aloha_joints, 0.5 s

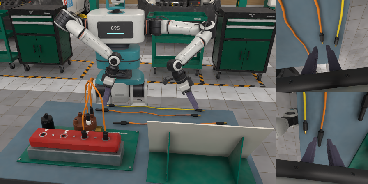R joints 111 -1 -128 101 -71 65 4, 363 -50 72, -3 -25 -97, 99 -12 0, 30. L joints 100 62 -124 112 -114 87 -39, 407 438 73, 2 49 -87, -100 5 0, 25. Torso joints 388. Base. Camera 1578 148 759, -89 -1 -46, -1 100 -1
[1.738, 1.076, -2.157, 1.948, -1.998, 1.526, -0.672, 0.20, 1.932, -0.018, -2.238, 1.761, -1.235, 1.128, 0.073, 0.23, 0.388, 0.000, 0.000, 0.000]

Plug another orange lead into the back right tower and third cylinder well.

[1.658, 1.027, -2.165, 1.971, -2.124, 1.585, -0.602, 0.20, 1.885, -0.117, -2.259, 1.673, -1.214, 1.198, 0.066, 0.23, 0.384, 0.000, 0.000, 0.000]
